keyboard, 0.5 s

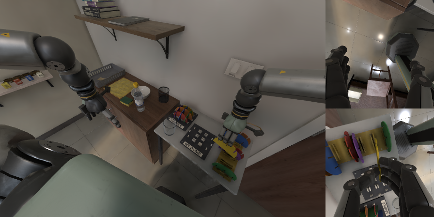R 313 493 245, -2 96 -27, -78 -19 -60, 0, tips 0 -8 144, 23 7 146, 0 7 146, -23 7 146. L -271 410 308, 0 100 0, 91 0 -41, 126, tips 0 76 145, 23 -74 147, 0 -74 147, -23 -74 147. Base. Camera 1463, 0 74 68, 100 0 0

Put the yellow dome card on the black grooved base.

R> a39 f29 w104 i2 q8 l2
